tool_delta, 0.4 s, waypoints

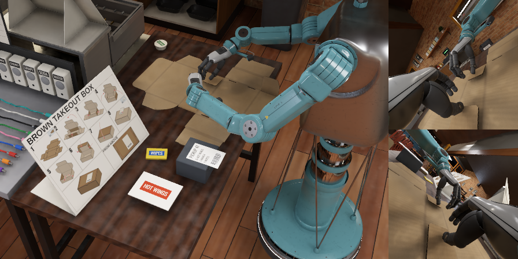R 77 1264 1575, -40 88 -25, -74 -47 -48, 29, tips 16 25 124, 21 70 125, 4 70 125. L 26 1262 1487, -5 88 47, 11 47 -87, 28, tips 16 -27 124, 21 -70 125, 4 -70 125. Base. Camera 2078, 1 71 71, 100 -2 0

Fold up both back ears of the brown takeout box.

R500501488498500500496t500504500i500495500m500499500 L501500491501500500497t500496500i500504500m500501500 B500500500
